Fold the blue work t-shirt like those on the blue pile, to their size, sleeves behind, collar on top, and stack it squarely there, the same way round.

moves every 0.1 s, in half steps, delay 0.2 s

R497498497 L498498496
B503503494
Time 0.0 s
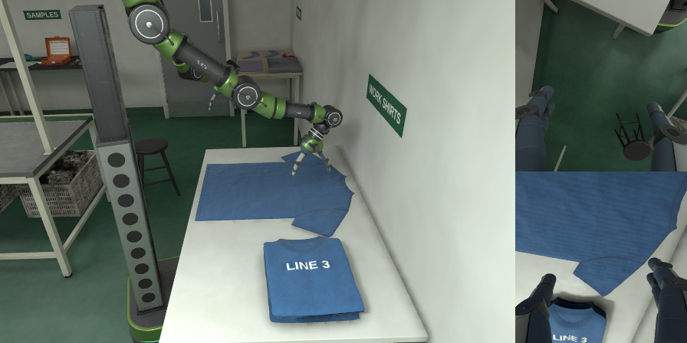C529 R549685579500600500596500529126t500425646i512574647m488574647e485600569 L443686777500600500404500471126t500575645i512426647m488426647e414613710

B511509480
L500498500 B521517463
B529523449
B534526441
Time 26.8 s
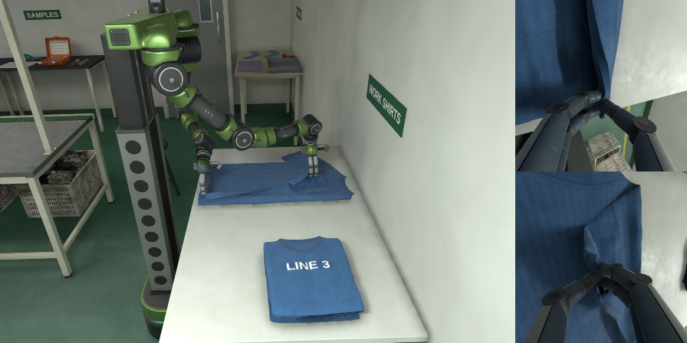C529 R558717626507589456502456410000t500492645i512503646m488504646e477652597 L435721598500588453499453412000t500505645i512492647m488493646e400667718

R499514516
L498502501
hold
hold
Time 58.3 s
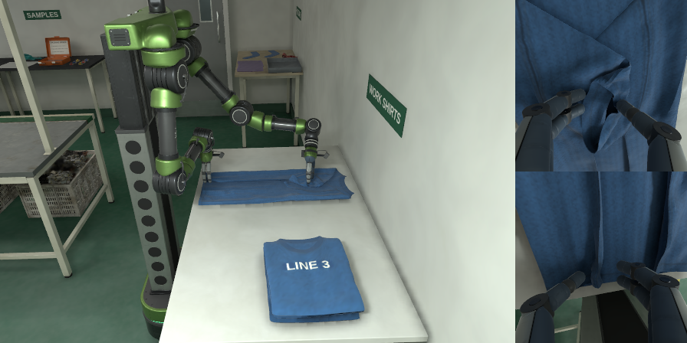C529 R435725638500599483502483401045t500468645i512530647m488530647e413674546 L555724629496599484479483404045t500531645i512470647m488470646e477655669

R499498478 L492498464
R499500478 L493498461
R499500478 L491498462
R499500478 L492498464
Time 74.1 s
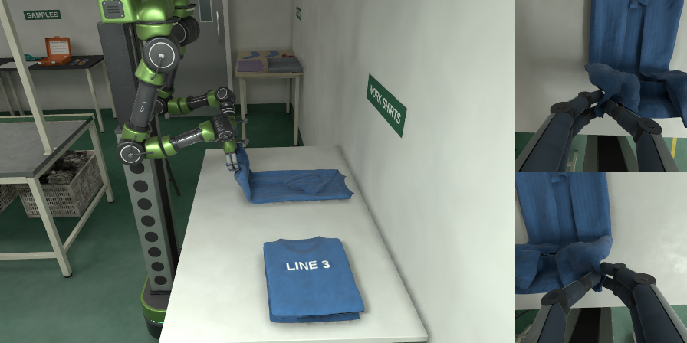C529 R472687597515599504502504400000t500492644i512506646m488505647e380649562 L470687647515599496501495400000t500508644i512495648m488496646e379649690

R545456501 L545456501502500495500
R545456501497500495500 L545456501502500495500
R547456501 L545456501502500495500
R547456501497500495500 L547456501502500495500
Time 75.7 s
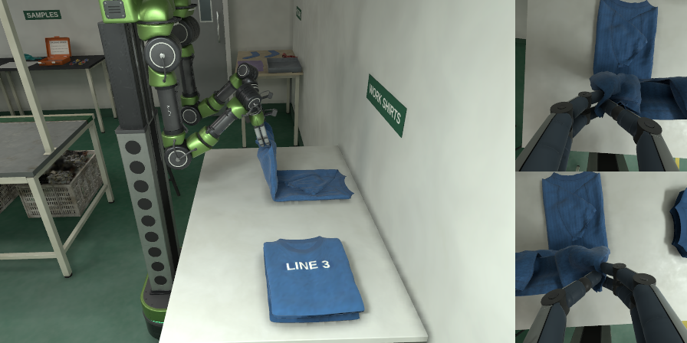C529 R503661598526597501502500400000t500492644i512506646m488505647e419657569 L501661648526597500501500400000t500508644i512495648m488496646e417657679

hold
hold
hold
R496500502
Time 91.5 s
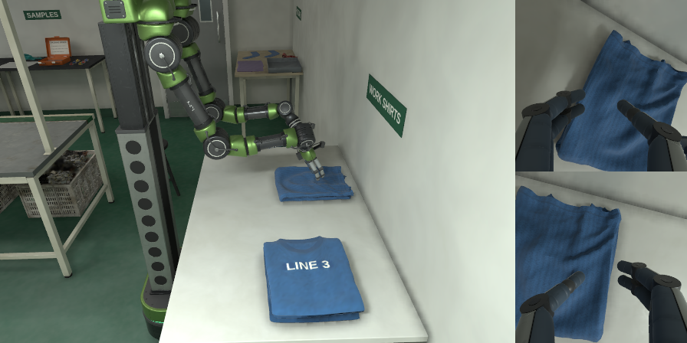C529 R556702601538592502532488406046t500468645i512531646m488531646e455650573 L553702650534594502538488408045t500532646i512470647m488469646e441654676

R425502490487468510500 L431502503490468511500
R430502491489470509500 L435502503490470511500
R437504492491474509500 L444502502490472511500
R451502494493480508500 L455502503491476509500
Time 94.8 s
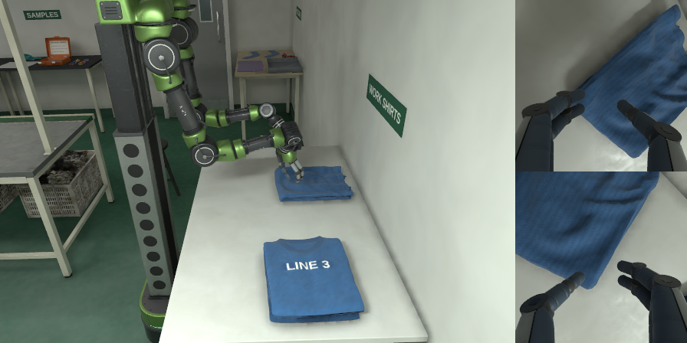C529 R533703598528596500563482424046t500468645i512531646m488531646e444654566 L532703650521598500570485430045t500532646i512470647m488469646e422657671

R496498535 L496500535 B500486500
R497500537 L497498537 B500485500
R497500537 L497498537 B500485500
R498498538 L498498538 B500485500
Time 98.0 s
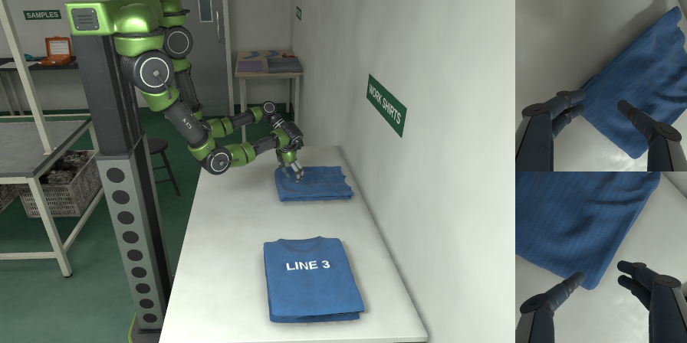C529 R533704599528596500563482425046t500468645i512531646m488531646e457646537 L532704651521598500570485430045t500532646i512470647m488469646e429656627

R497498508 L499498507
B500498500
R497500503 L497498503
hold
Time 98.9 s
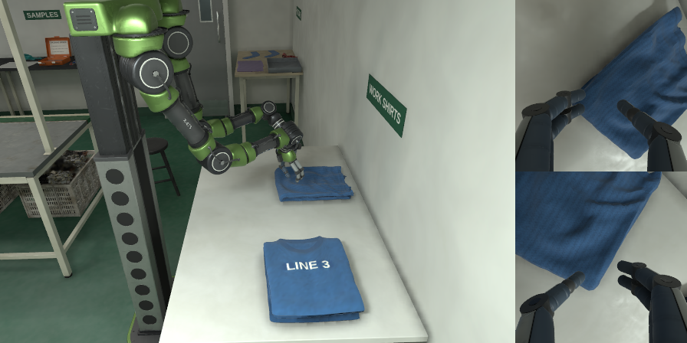C529 R533704599528596500563482424046t500468645i512531646m488531646e458645536 L532703652521598500570485430045t500532646i512470647m488469646e430656626

R473508504494470501500 L471508489494474501500
R470510503492466502500 L468510488494470501500
R470512503492464502500 L466512489494468501500
R472512502490464502500 L468512488495466503500
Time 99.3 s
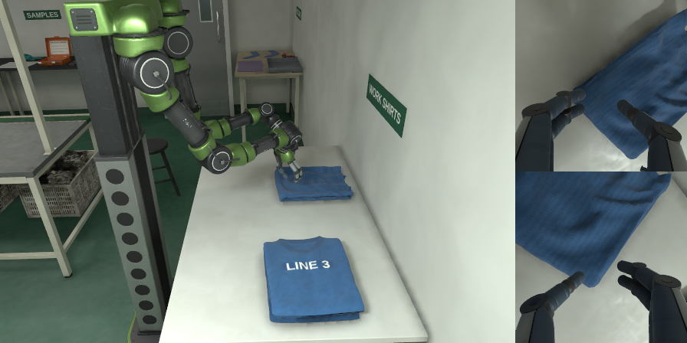C529 R530705600527596501571480432046t500468645i512531646m488531646e457645536 L529705651520598500577484438045t500532646i512470647m488469646e426657624

R473514504490464502500 L471512489495466503500
R475514503490466502500 L473514488495466503500
R475514503490466502500 L475514489496468502500
R478514504492464502500 L476516491496468502500
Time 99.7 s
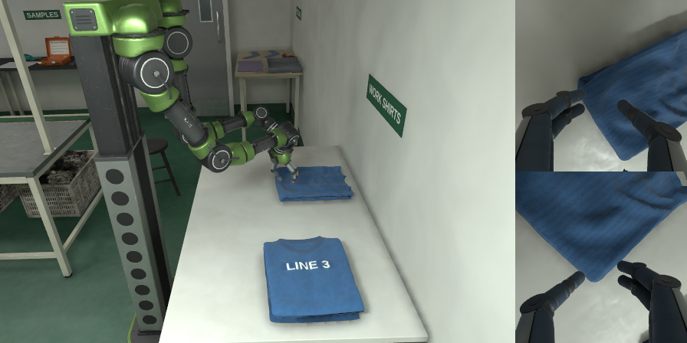C529 R526707600526597501584478450046t500468645i512531646m488531646e457645538 L524707649519598500588483455045t500532646i512470647m488469646e419657620

R479516503490464502500 L476516491494468501500
R483516501490464502500 L481516491494468501500
R485516500490464502500 L483516492494468501500
R488516499492464502500 L489516494495468503500
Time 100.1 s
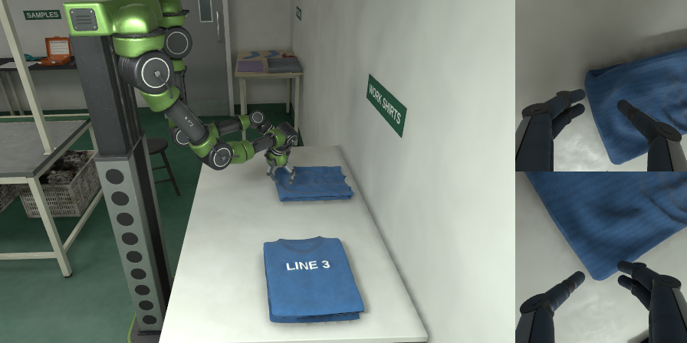C529 R522710601525597501593477470046t500468645i512531646m488531646e458644541 L520710648517598501595483473045t500532646i512470647m488469646e413657618

R489518501493466503500 L489516496495468503500
R493518499493472503500 L492518497496472502500
R496518500493478503500 L494518496498480501500
R497518499 L497520497498488501500
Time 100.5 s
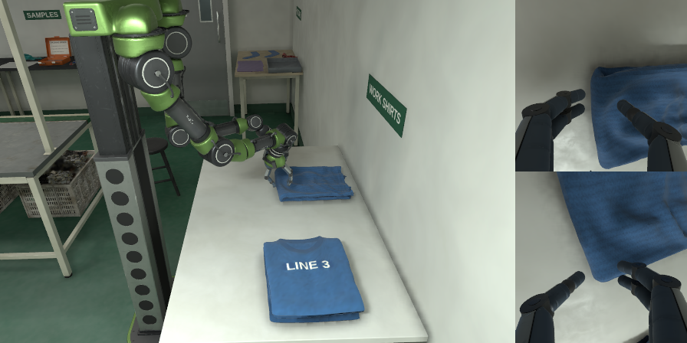C529 R520713602523597501597477492046t500468645i512531646m488531646e459642543 L517713647516599500598484492045t500532646i512470647m488469646e410657617

R498520496499494503500 L497520499
R498520496500498504500 L499522498
R499522498 L499522498
R499522498500500504500 L499524498
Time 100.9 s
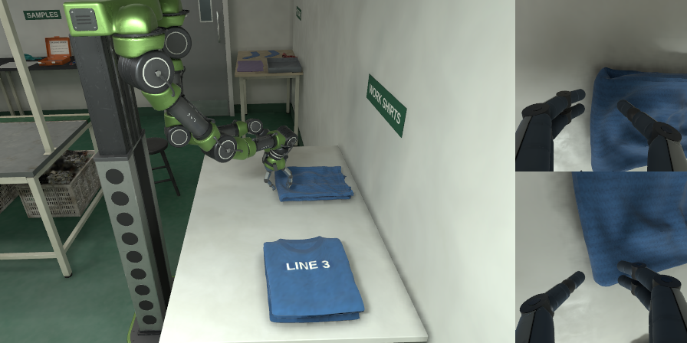C529 R519717602521598500598479502046t500468645i512531646m488531646e461639546 L517717647515599500599485502045t500532646i512470647m488469646e410657617

R499524498 L499522498
R499524498502500504500 L497524499
R497526499500500504500 L497524499
R499524498500500504500 L497524499
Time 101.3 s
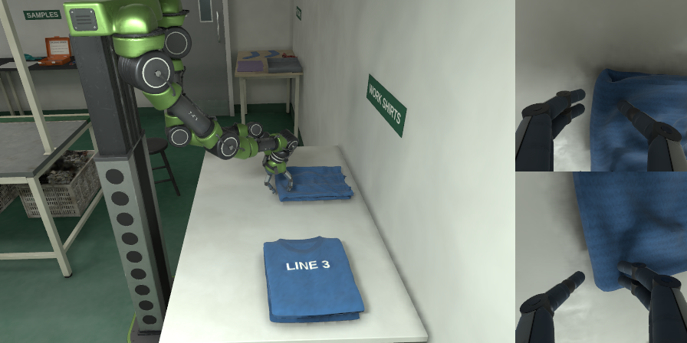C529 R520721602519598500598481502046t500468645i512531646m488531646e464637548 L517721647515599500599485502045t500532646i512470647m488469646e410657617

R499520498 L497522497
R498516496501500502500 L499518498
R497512497501500502500 L499514498
R497508497
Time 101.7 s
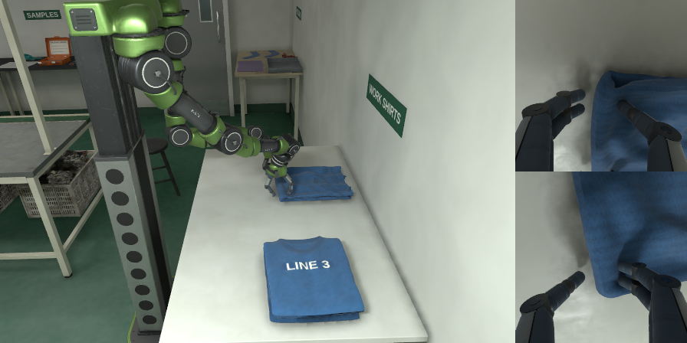C529 R520725602516599500599484502046t500468645i512531646m488531646e467634550 L517725647515599500599485502045t500532646i512470647m488469646e411657617

hold
hold
Rm500499500
Lt500501500
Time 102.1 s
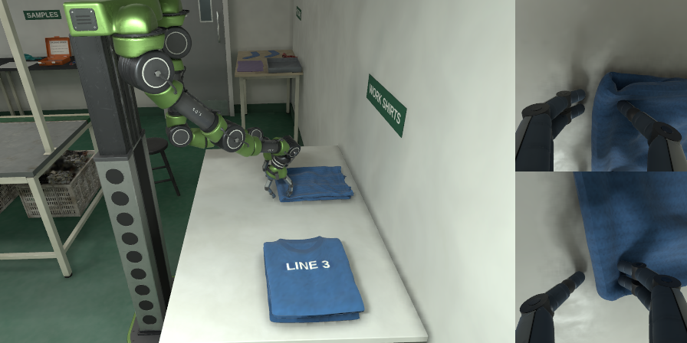C529 R520727602516599500599484502046t500468645i512531646m488531646e469632551 L517727647515599500599485502045t500532646i512470647m488469646e411657617

hold
hold
hold
L498498496
hold
Ri500500501
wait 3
Rm500499501
Rt500500501
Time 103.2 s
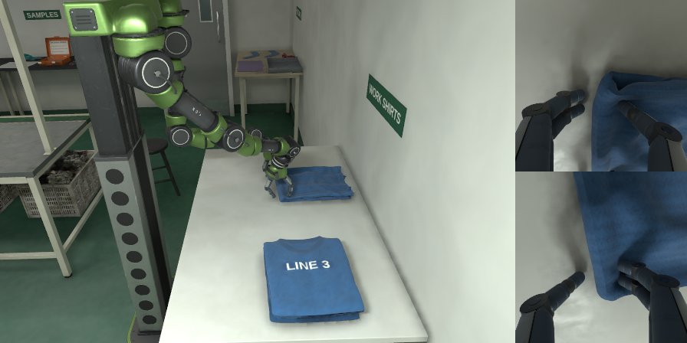C529 R520727602516599500599484502046t500468645i512531647m488531647e469632551 L517727647515599500599485502046t500532646i512470647m488469646e411657617

Rt500505500i500494499m500495500 Lt500495500i500505500m500505500
R501500497m500494499 L501500497
R504502498t500506500i500494500m500494500 L504502498t500495500i500505500
R504502498t500505500i500495500m500494500 L505502497t500495500i500505500m500505500
R504502498t500505500i500495500m500495500 L505500497t500495500i500505500m500504500
R503500497t500505500i500494500m500494500 L505498497t500495500i500505500m500504500
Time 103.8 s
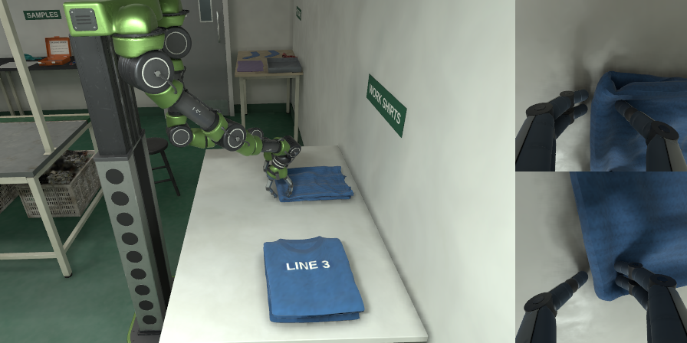C529 R520727602516599500599484502036t500473646i512526647m488527647e469631551 L518727647515599500599485502037t500528646i512474647m488474646e411657617

R505500496t500505500m500494500 L506498499t500495500i500505500m500504500
R505500496t500505500i500495500m500494500 L506498499t500495500i500505500m500504500
R504500498t500505500i500494500m500494500 L506498499t500494500i500505500m500504500
R504500498t500505500i500494500m500494500 L505500497t500494500i500505500m500504500
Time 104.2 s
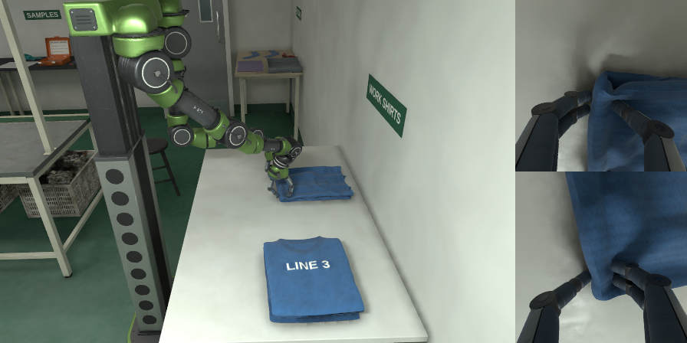C529 R522727602516599500599484502026t500479646i512521647m488522647e471630552 L519727647515599500599485502027t500523646i512480647m488478646e413657618

R503500497t500506500i500494500m500494500 L505500497t500494500i500505500m500504500
R505500496t500506500i500494500m500494500 L505500497t500494500i500505500m500504500
R505502496t500507499i500493499m500493499 L505498497t500494500i500505500m500505500
R505502496t500502499i500493499m500493499 L506498499t500494499i500505500
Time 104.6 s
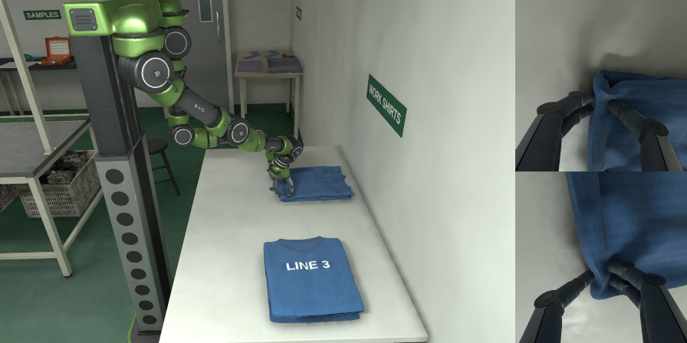C529 R523727602516599500599484502018t500483646i512517647m488518647e473627554 L520727647515599500599485502017t500517646i512485647m488483646e414657618

R505502496t500501499i500493499m500493499 L506500499t500493499i500506499m500505500
R505502496i500493499m500493499 L506500499t500493499i500507499m500505500
R505500496e529456520 L506500499t500498499i500507499m500506499
Ri500494500m500494500e525464515 Li500502499m500507499
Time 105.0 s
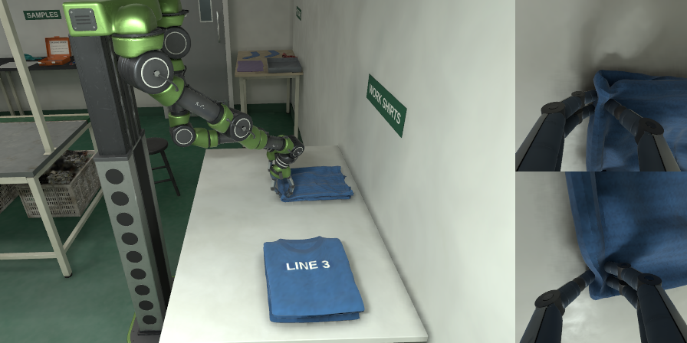C529 R524727602516599500599484502014t500482646i512512647m488513647e476624555 L521727646515599500599485502010t500513646i512488647m488485647e415657619

Rt500503499i500494500m500494500 Lm500508499
Ri500493499m500494499
Ri500492499m500493499 Lt500498499m500508499
Rt500503499i500492499m500497499 Li500503499m500504498
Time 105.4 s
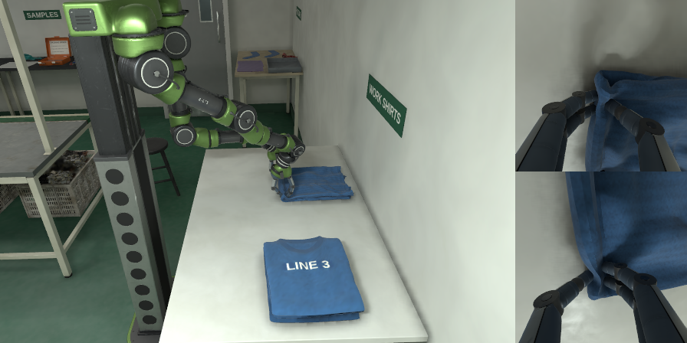C529 R525727602516599500599484502012t500480647i512509648m488510648e479618558 L522727647515599500599485502009t500514646i512488647m488488648e415657619

Rt500511496i500492496m500492496 Lt500485494i500512495m500513494
Rt500523490i500483491m500483492 Lt500474486i500521490m500521488
Rt500533482i500476485m500475486 Lt500468480i500526486m500527485
Rt500531482i500476485m500475486 Lt500471482i500524487m500526486
Ri500476486 L499498498t500472483
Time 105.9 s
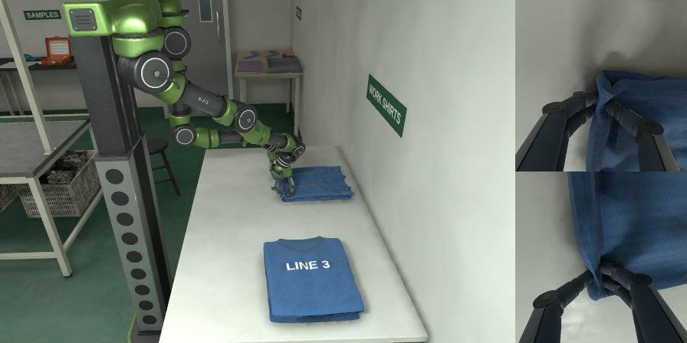C529 R525726602516599500599484502005t500484645i512504647m488507646e480617558 L522727647515599500599485502003t500511645i512490646m488491647e416657619

Rt500530483 Li500524488
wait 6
R495498494e499498498 L499496498
R495486494e499486498 L499484498e500484500
R495468494e499468498 L499466498e500466500
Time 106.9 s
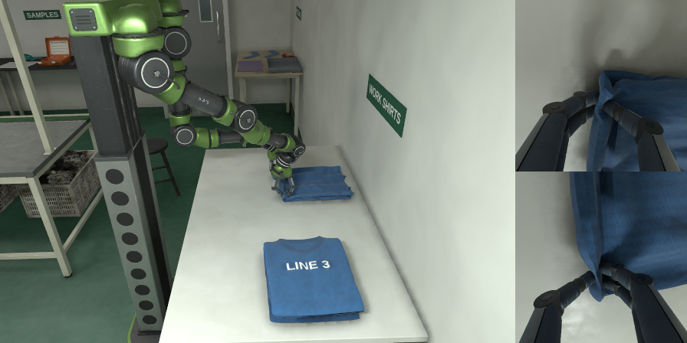C529 R525727602516599500599484502004t500485644i512504646m488506646e480617558 L522727647515599500599485502002t500510644i512491646m488491647e415657619

R496450495e509440505 L499448498e500452500
R496432495e527392521 L497434499e500446500
R496430495t500529484e526394519 L497432499e500444500
R494432496e516414510 L497436499e500444500
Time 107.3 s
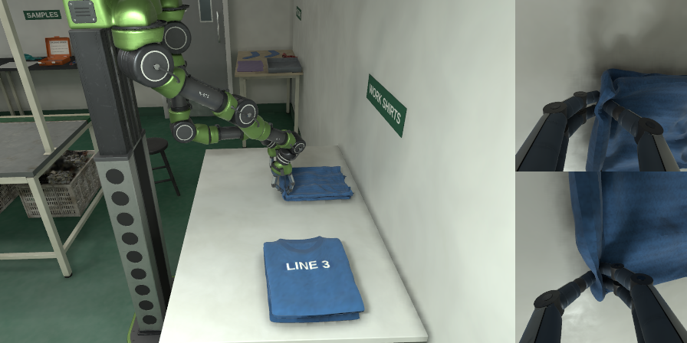C529 R525721602516599500599484502002t500485644i512504646m488506646e480613558 L522721647515599500599485502002t500510644i512491646m488491647e415653619

R494438496e503440501 L499440498e503444501
R496440495e499448498 L499442498e503444501
R496442495e498450496 L499442498e503444501
R496450495e481486482 L499450498e503444501
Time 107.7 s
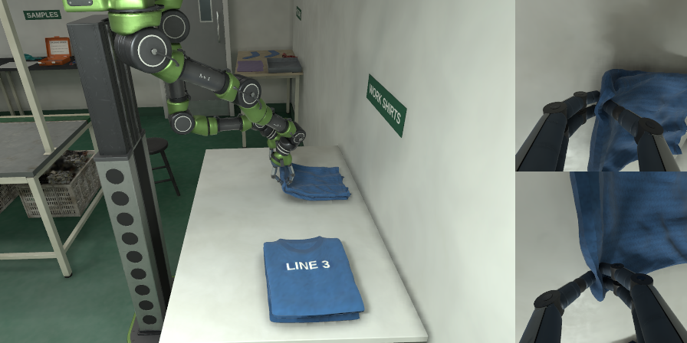C529 R525710602516599500599484502002t500485644i512504646m488505646e483596561 L522710647515599500599485502002t500510644i512491646m488491647e415643619

R497462497e470514474 L497464499e504452500
hold
hold
hold
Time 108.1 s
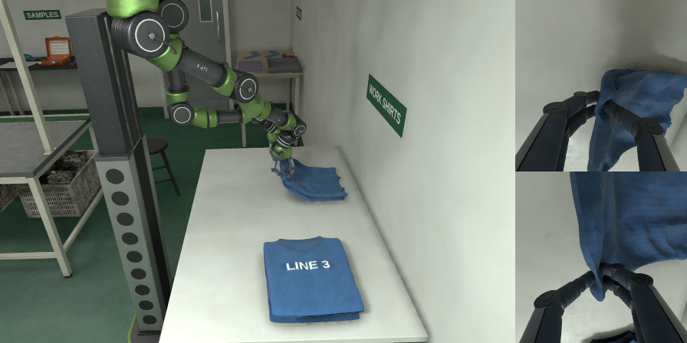C529 R525703602515599500599485502002t500485644i512504646m488505646e481591559 L522703647515599500599485502002t500510644i512491646m488491647e415633619

hold
hold
hold
hold
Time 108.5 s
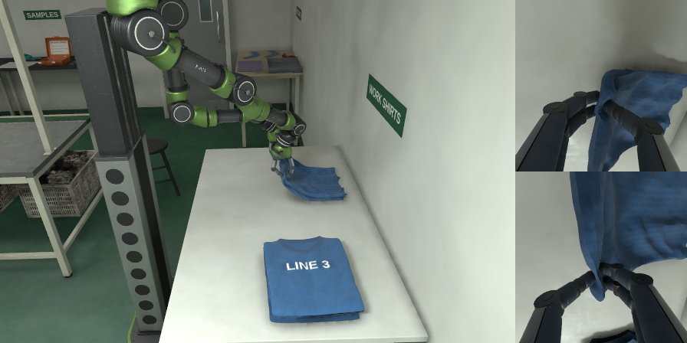C529 R525702602516599500599484502002t500485644i512504646m488505646e479593558 L522702647515599500599485502002t500510644i512491646m488491647e415632619

R497490497e471546476 L498488496501500497500
R497480497501500497500e451576461 L499480498
R495470494500500496500 L499470498500500496500
R493452494501500493500 L499454498500500496500
R494440496499500489500 L502440499501500493500
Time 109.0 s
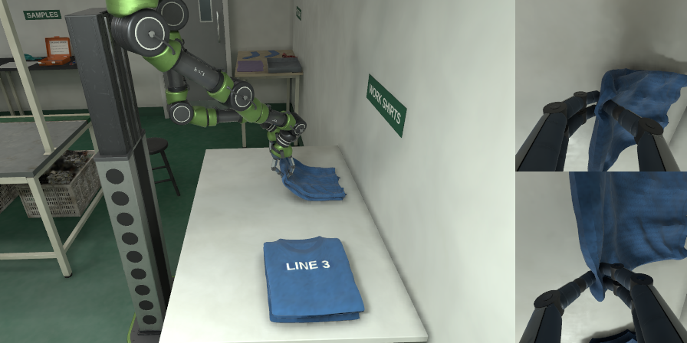C529 R525701602516599500599484502002t500485644i512504646m488505646e476599555 L522701647516599500599484502002t500510644i512491646m488491647e415632619

R494432496501500488500 L502432499500500491500
R495428498500500487500 L500430500500500491500
R492430497500500487500 L500432500500500491500
R492432497500502487500 L500432500
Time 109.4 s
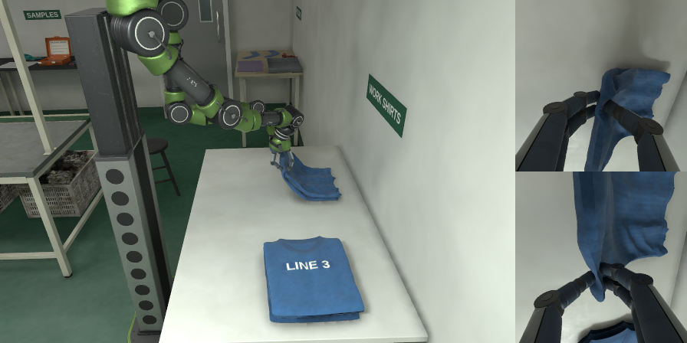C529 R524693602521598500598479502002t500485644i512504646m488505646e466611548 L523692647520598501598480501002t500510644i512491646m488491647e413632618

R491436500502504481500 L498434501500502496500
R491436500503504479500 L497436503499504498500
R487440501504506476500 L495438504499506498500
R486440502504506474500 L496438506
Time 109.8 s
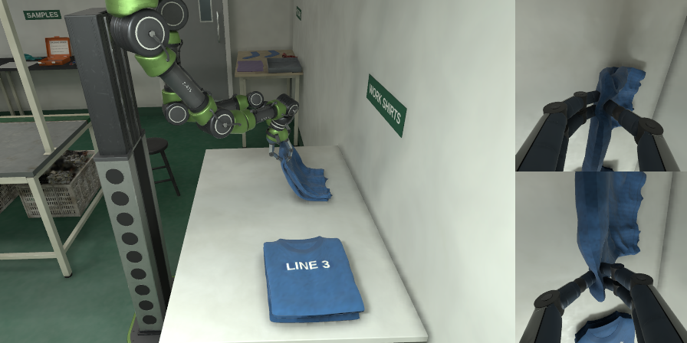C529 R524681602529596501596471501002t500486644i512504646m488505646e459616544 L523681647524597501597476501002t500510644i512491646m488491647e411632617

R483442506505506473500 L494440507500506500500
R482442508505506473500 L494440507500506500500
R480444509505506473500 L495442509500506500500
R480446509506508475500 L496444511500506500500
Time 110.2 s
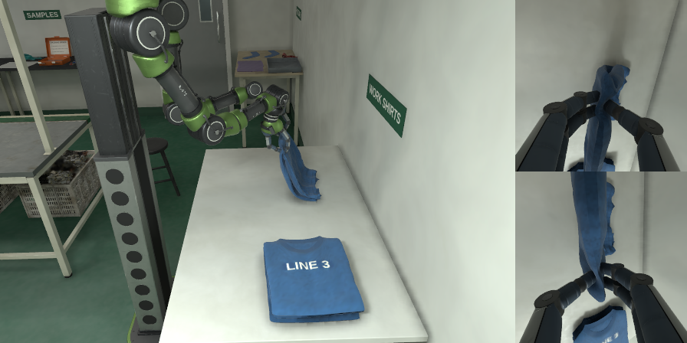C529 R522671602543590502590457497002t500486644i512504646m488506646e452621541 L523671648524597500597476498002t500510644i512491646m488491647e412632617

R477448513508510483500 L494446511500510500500
R474448516510514493500 L493446514500512500500
R472448520510516498500 L492446517502514499500
R469448523511516499500 L492448521502516499500
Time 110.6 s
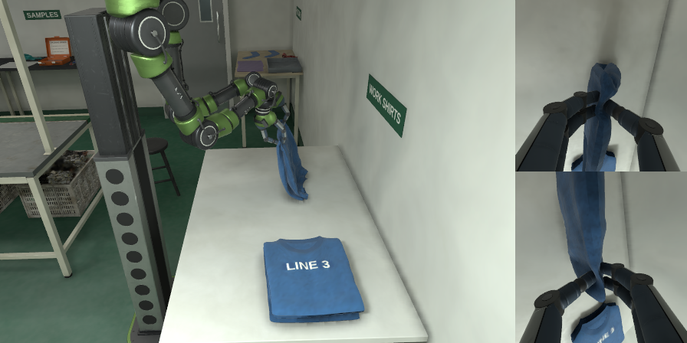C529 R519662605555583503583445491002t500486644i512504646m488506646e446624538 L522662650524597498597476494002t500510644i512491646m488491647e414632618

R464450527512516501500 L489450523500516500500
R461450529512516501500 L490452527500516500500
R459456530512516501500 L488456527500516500500
R460462532510514502500 L488462527500518500500
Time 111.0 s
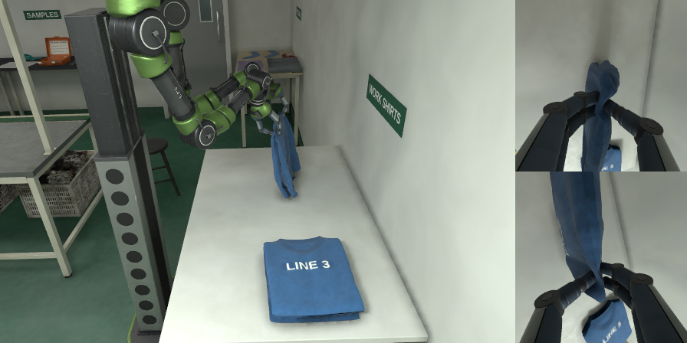C529 R514653609556583503581445480002t500486644i512504646m488506646e445624540 L521653654524597497596476485002t500510644i512491646m488491647e418632620

R461468531510514508500 L486466526500516500500
R461472531508512514500 L486472526498516501500
R462476533509510520500 L487476528497514499500
R461478535508510523500 L485478529497514499500
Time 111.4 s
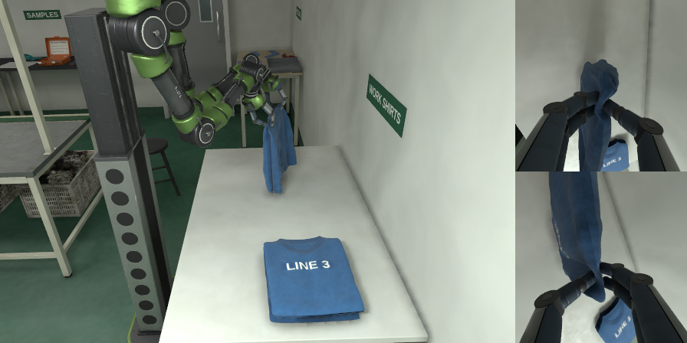C529 R508646615555584503580449469002t500486644i512504646m488506646e444623542 L519646659524597494594475476002t500510644i512491646m488491647e423632623

R461480535510508526500 L481480531497514499500
R459480536508508527500 L479482532497514499500
R460482538508508527500 L479484532497514499500
R460484538508508527500 L478486530497514499500
